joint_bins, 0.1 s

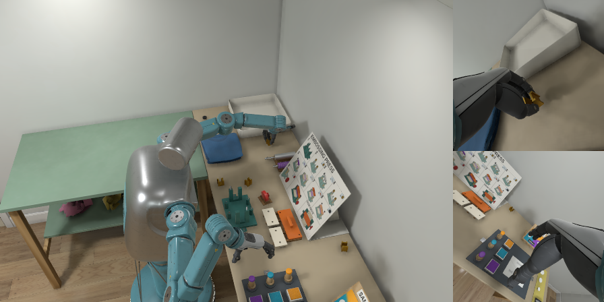R joints -60 79 135 116 104 -109 19, 320 -469 317, 0 0 -100, 100 0 0, 96, tips 15 -12 123, 21 106 124, 4 106 125. L joints 108 22 -114 34 78 -96 115, 666 414 45, 0 0 -100, 26 -97 0, 17, tips 15 -30 124, 24 -63 125, 6 -63 125. Torso joints 175. Base. Camera 107 -1194 1423, 14 75 -65, 98 -22 -3

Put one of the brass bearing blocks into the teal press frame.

128 128 128 128 128 128 128 255 128 128 128 128 128 128 128 128 128 137 137 130 152 126 123 131 6 128 128 128 128 129 127 128 129 128 128 128 128 128
